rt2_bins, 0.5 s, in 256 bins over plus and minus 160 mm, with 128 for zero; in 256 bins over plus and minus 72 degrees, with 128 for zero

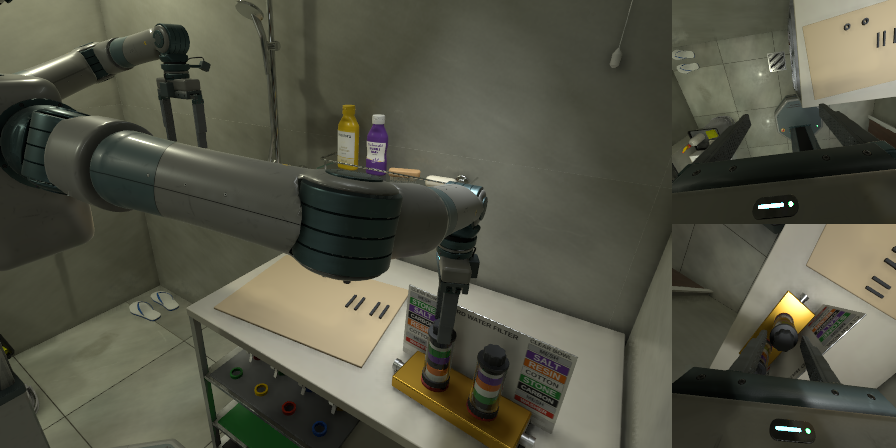R 470 -687 183, 0 0 -100, 91 42 0, 63. L 490 103 445, 0 0 -100, 0 -100 0, 128. Base. Camera -158 -860 678, 75 52 -41, 57 -82 1

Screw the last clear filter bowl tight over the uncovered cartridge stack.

0 128 128 128 128 128 125 201 128 128 128 128 128 128 0 128 128 128
